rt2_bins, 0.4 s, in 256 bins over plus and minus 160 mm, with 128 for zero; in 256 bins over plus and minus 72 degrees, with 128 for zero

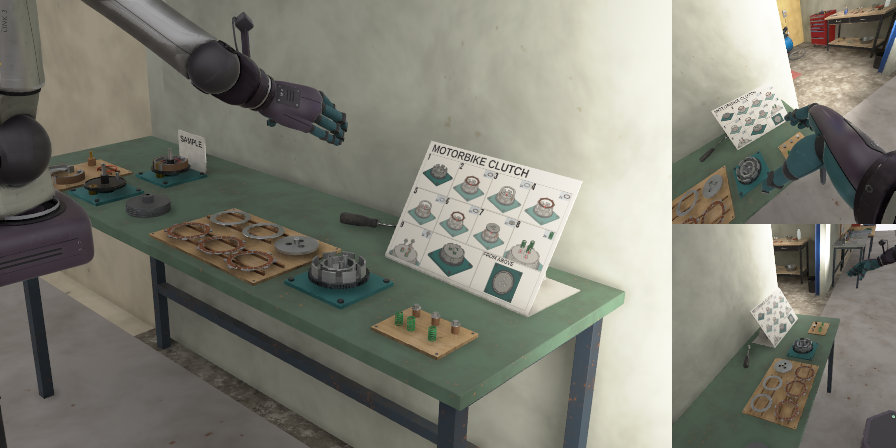R 479 -222 445, 54 54 -64, 70 -71 0, 96, tips 15 -12 123, 21 106 124, 4 106 125, -13 107 122, -28 104 102. Base. Camera -362 -1314 787, 60 72 -36, 77 -64 0

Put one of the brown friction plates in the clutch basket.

0 128 128 128 128 128 128 65 128 128 128 125 128 128 130 85 88 130 78 86 134 75 101 128 128 128
